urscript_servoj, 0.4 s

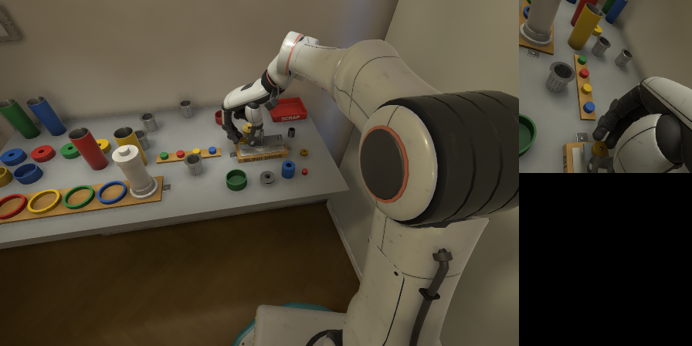R joints -15 14 93 20 66 -93, 593 270 68, 1 0 -100, 30 95 1, 21, tips 21 45 177, 34 87 178, 9 86 178, -14 57 94, -30 56 85. Torso joints 291. Base. Camera 20 165 556, 66 7 -74, 10 -100 0
servoj([-0.2579, 0.2457, 1.6304, 0.3447, 1.1540, -1.6163])
rq_move(216)
set_thumb([0.021, 0.045, 0.177])
set_index([0.034, 0.087, 0.178])
set_middle([0.009, 0.086, 0.178])
set_ring([-0.014, 0.057, 0.094])
set_little([-0.030, 0.056, 0.085])
set_torso([0.291])
set_base([0.000, 0.000, 0.0000])

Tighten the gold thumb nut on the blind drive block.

servoj([-0.2580, 0.2457, 1.6322, 0.3482, 1.1518, -1.6174])
rq_move(255)
set_thumb([0.024, 0.078, 0.163])
set_index([0.032, 0.073, 0.173])
set_middle([0.008, 0.072, 0.170])
set_ring([-0.014, 0.057, 0.088])
set_little([-0.029, 0.057, 0.079])
set_base([0.000, 0.000, -0.0001])
